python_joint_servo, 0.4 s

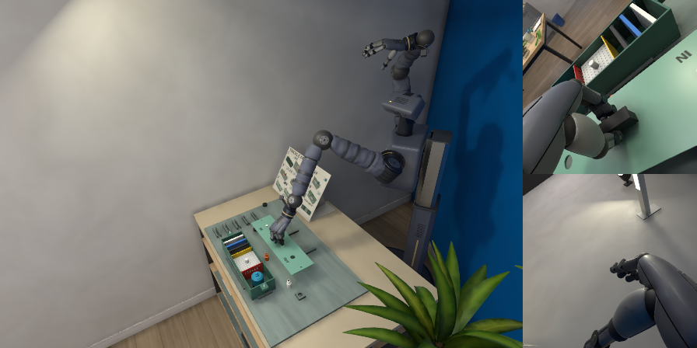R joints 163 12 -53 73 87 -104 36, 223 9 825, 68 7 -73, 59 54 60, 96, tips 15 -12 123, 21 106 124, 4 106 125, -13 107 122, -28 104 102. L joints 121 14 141 98 -36 -6 -112, 468 588 103, -8 4 -100, -52 -85 1, 8, tips 16 -34 124, 24 -57 125, 7 -57 125, -10 -42 56, -22 -41 51. Torso joints 694. Base. Camera -142 1558 1219, 48 -70 -53, -85 -52 -10
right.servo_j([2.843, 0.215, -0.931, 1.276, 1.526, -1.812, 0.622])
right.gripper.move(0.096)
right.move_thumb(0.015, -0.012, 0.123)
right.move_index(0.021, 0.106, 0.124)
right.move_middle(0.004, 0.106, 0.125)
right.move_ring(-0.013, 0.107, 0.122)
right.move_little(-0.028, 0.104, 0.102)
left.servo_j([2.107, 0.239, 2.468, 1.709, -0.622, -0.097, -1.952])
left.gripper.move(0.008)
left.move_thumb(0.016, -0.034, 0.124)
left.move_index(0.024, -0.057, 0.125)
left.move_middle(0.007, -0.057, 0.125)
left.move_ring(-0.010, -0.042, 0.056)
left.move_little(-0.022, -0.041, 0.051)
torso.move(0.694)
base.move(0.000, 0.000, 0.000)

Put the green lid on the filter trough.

right.servo_j([2.841, 0.219, -0.930, 1.280, 1.527, -1.813, 0.623])
left.servo_j([2.149, 0.448, 2.562, 1.434, -0.513, 0.108, -2.248])
left.gripper.move(0.000)
left.move_thumb(0.018, -0.060, 0.113)
left.move_index(0.021, -0.043, 0.119)
left.move_middle(0.005, -0.044, 0.118)
left.move_ring(-0.011, -0.042, 0.056)
left.move_little(-0.021, -0.041, 0.051)
